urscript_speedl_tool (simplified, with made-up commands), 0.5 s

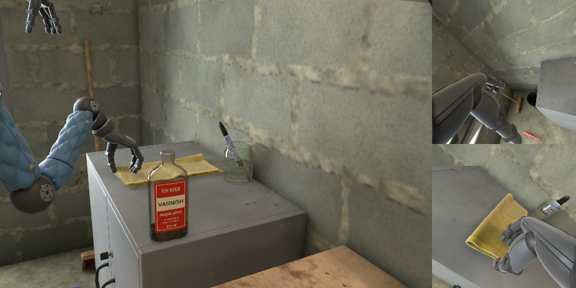R -284 410 1090, -3 100 -2, 89 3 45, 40, tips 17 19 124, 26 74 125, 6 75 125, -15 76 121. L -552 -4 1227, 0 100 0, -31 0 -95, 96, tips 17 13 122, 29 -106 123, 6 -107 125, -18 -107 121. Camera 448, 1 29 96, 100 -2 0

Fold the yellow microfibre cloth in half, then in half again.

right: speedl(in_tool([0.001, -0.034, 0.032, 0.00, 0.00, 0.00]), a=5)
right: rq_move(149)
right: set_thumb([0.000, 0.000, 0.000])
right: set_index([0.000, 0.000, 0.000])
right: set_middle([0.000, 0.000, 0.000])
right: set_ring([0.000, 0.000, 0.000])
left: speedl(in_tool([0.000, 0.000, 0.000, 0.00, 0.00, 0.00]), a=5)
left: rq_move(0)
left: set_thumb([0.000, 0.000, 0.000])
left: set_index([0.000, 0.000, 0.000])
left: set_middle([0.000, 0.000, 0.000])
left: set_ring([0.000, 0.000, 0.000])
